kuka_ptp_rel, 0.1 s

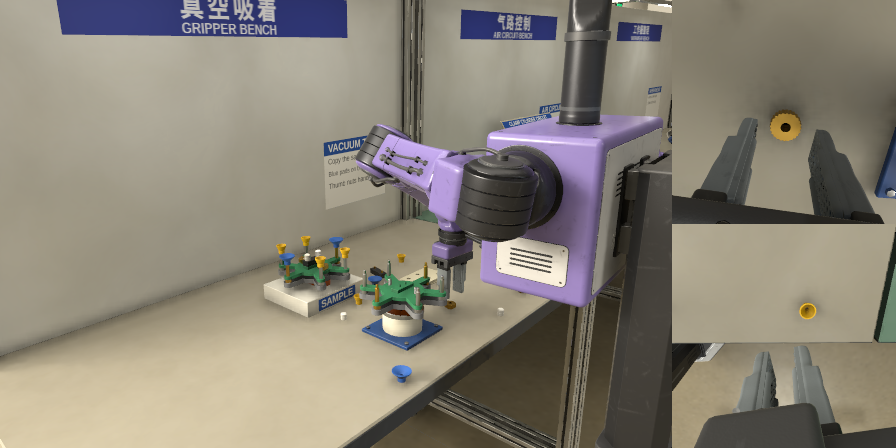R joints 126 128 71 118 -49 -141 39, 260 -569 195, 0 1 -100, 12 -99 -1, 18. L joints 98 -18 59 79 -55 -70 101, 361 -158 49, 0 0 -100, 16 99 0, 42. Torso joints 835. Base. Camera -254 926 585, 64 -71 -29, -75 -67 -3

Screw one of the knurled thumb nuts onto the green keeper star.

R: PTP_REL {A1 -0.32, A2 -0.05, A3 0.36, A4 -0.70, A5 -0.22, A6 0.22, A7 -0.45}
